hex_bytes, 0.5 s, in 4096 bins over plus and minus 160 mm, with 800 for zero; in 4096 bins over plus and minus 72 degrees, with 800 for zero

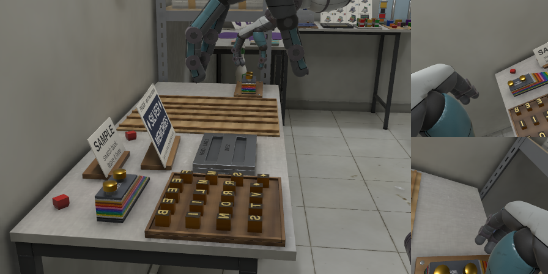R 158 303 1636, -1 100 0, -78 -1 62, 66, tips 22 15 153, 33 104 154, 9 99 155. L 62 124 644, 0 100 0, 100 0 5, 119, tips 22 14 152, 30 -130 154, 6 -130 154. Base. Camera 415, 0 34 94, 100 0 0

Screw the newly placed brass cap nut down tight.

8027F77F27FA7F7646B227FF8708018067648007FF78C801800800800800800800000800800800800800800800800800800800800
